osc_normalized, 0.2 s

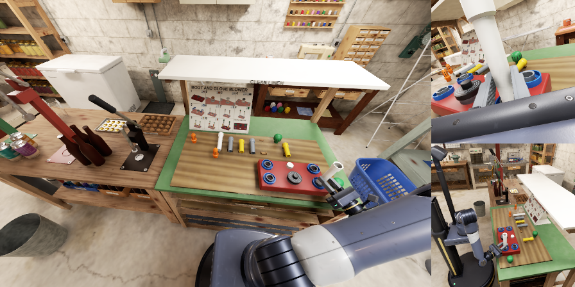R 405 -288 117, 87 49 9, 49 -87 0, 26. Base. Camera 19 161 703, 68 8 -73, 11 -99 0

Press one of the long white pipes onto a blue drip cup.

[0.001, -0.005, -0.052, 0.000, 0.000, 0.000, 1.00, 0.000, 0.000, 0.000]
